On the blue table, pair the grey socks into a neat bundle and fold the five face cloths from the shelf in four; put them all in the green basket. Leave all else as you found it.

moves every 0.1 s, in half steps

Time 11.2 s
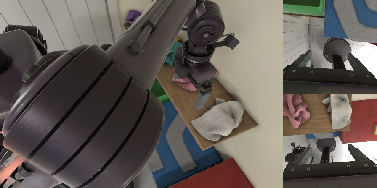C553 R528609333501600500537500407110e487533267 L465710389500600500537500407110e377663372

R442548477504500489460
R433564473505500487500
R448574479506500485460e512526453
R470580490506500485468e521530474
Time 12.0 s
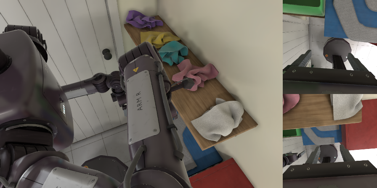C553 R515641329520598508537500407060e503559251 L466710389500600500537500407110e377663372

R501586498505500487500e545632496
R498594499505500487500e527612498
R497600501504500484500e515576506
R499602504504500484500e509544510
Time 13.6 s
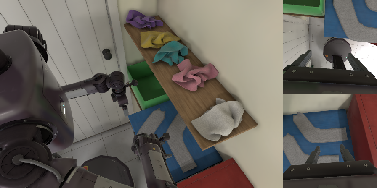C553 R521718330553582520536499407060e508613255 L465710389500600500537500407110e377662372

R499502502
hold
hold
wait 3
R496498499
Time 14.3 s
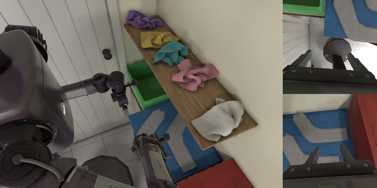C553 R521718331553582521536500407060e509613256 L465710389500600500537500407110e377662372

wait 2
R497498501
hold
Re491516486
Re475536460
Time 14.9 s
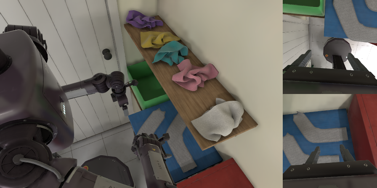C553 R521718331553582521537500407060e508614254 L465710389500600500537500407110e377663372

Re465546452
Re462546455
Re460546460
Re458544464
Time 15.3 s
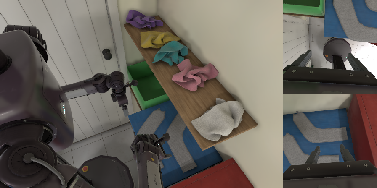C553 R521718330553582520536500407060e499624244 L465710389500600500537500407110e377662372

Re458542470
Re457540474
Re455540478
Re452540481
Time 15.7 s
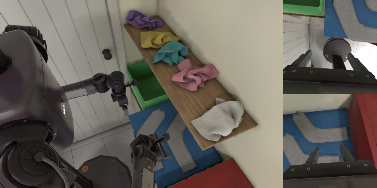C553 R521718331553582521536500407060e490633238 L465710389500600500537500407110e377663372

Re451538483
Re449538488
Re447538492
R497498501501500498500e446538496
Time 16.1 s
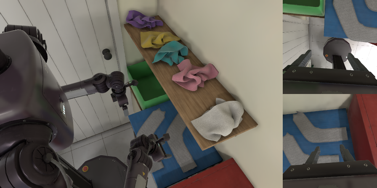C553 R521718331553582521537500407060e478642235 L465710389500600500537500407110e377662372

Re444538499
Re442538505
Re439538508
R497500501e437536513
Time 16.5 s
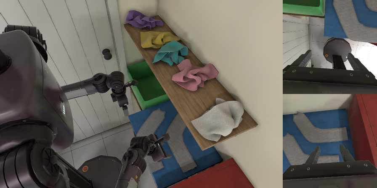C553 R521718331553582521537500407060e465650236 L465710389500600500537500407110e377663372

Re434534519
Re432534525
Re430532530
Re435526534
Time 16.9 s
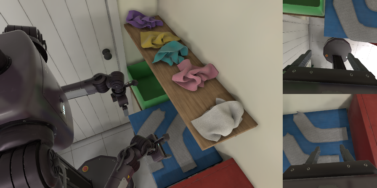C553 R521718331553582521537500407060e450657241 L465710389500600500537500407110e377663372

R498498499
Re488506508
hold
hold
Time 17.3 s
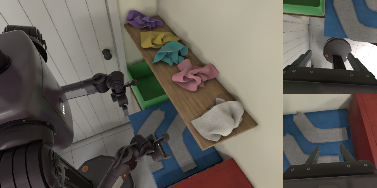C553 R521718331554582521536500407060e444659244 L465710389500600500537500407110e377663372

hold
hold
L496504499
Re500510500 L498510499e502510501
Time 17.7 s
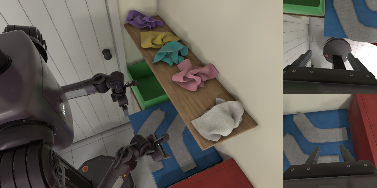C553 R521718331554582521536500407060e445659244 L465710389500600500537500407110e377663372

Re501518498 L498514499e502518501
R498498499e501522496 L498518499e503524499
Re503524497 L498524499e503526499
Re503528497 L497528501e502530501
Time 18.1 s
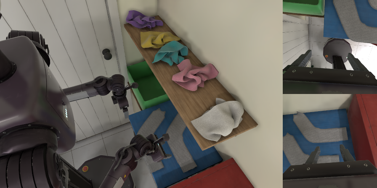C553 R521718331554582521537500407060e445664243 L465715389500600500537500407110e377667372

Re503532497 L497532501e502534501
Re503536497 L498536499e502538501
R500496500e505538498 L498538499e503540499
Re505538498 L498540499e502542501
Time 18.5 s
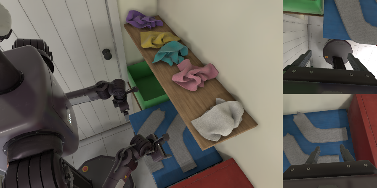C553 R521718331554582521537500407060e446671242 L465724389500600500537500407110e377675372

Re507540499 L498540499e502540501
Re506540500 L498542499e502542501
Re506540500 L498540499e502542501
R497498501e508540501 L497540501e502542501
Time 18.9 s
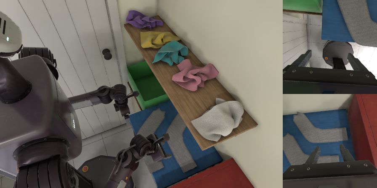C553 R521718331554582521537500407060e447680241 L465733389500600500537500407110e377684372

Re507540503 L497538501e503542499
Re507542505 L498534499e503542499
Re507538505 L498530499e503536499
R498500499e505530504 L498526499e503530499
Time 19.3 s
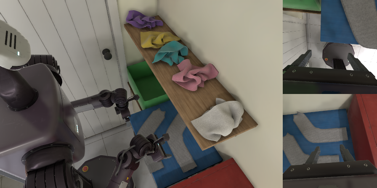C553 R521718331554582521537500407060e449688242 L465741389500600500537500407110e377693372

Re505524504 L498522499e502524501
Re503520503 L498518499e502520501
R497500501 L497514501e502514501
L497508501e502508501
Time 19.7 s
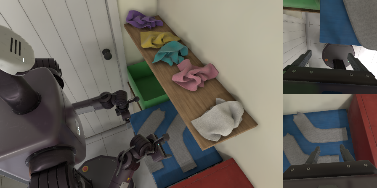C553 R521718331554582521537500407060e450692242 L465744389500600500537500407110e377697372

hold
hold
R504502500499500502490 L518494498501500498460
R512506498498500506500 L539490500501500496460
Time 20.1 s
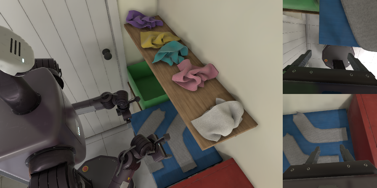C553 R522718330553583521537500407060e450693243 L468744389501600500537500407110e378698373

R517512496497500507500 L560486500502500494460
R521516496496500509500 L575482500503500493500
R526518495496500509500 L582482500503500493500
R526518495496500509500 L584484501503500493460
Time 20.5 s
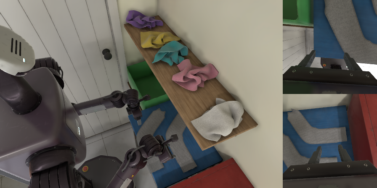C553 R527722330546587518537500407050e443698254 L485740389505600503537500407078e391701377

R525518493496500509500 L584486501504500491464
R525518493496500511500 L581488502502500490500
R524520494496500511500 L581490502502500490500
R524522494496500509500 L584494501504500491500
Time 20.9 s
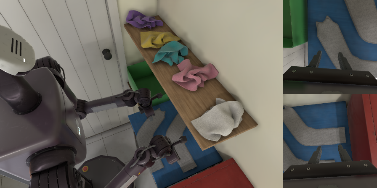C553 R533727328539591516537500407050e442700265 L504738390512599505537500407050e406700381

R527522491496500511500 L585498502503500493500
R530522490495500513500 L585498502503500493500
R530522490495500513500 L588500501503500493500
R530524490494500515500 L588504501503500493500
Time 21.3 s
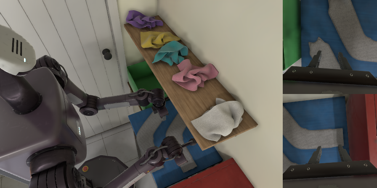C553 R540732326529595512537501407050e446700274 L523739390516598507537501407050e422696384

R529526492494500515500 L585504502501500492500
R527528491495500513500 L583506503501500492500
R522532494493500512500 L580508504503502493500
R517534496493500512500 L572512507503502493500
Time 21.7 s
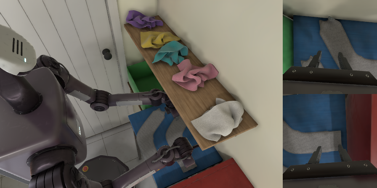C553 R546739325519598507537500407050e454699280 L542741391521597509537501407050e438689385

R512538498496500509500 L561522509
R507538503 L548530508
R503532503 L532528506
R500524500 L518524503
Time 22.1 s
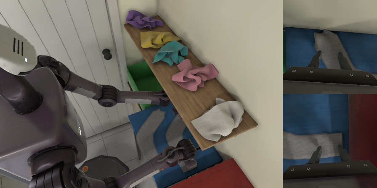C553 R548747325516599507537500407050e457698282 L552747393522597509536500407050e449680386

R498512499 L506514502501500498500
hold
hold
hold
hold
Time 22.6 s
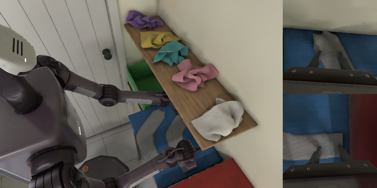C553 R548748325516598507537500407050e457698282 L553748393522597509536500407050e451678385

hold
L496496500
hold
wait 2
R497500501 L498500499
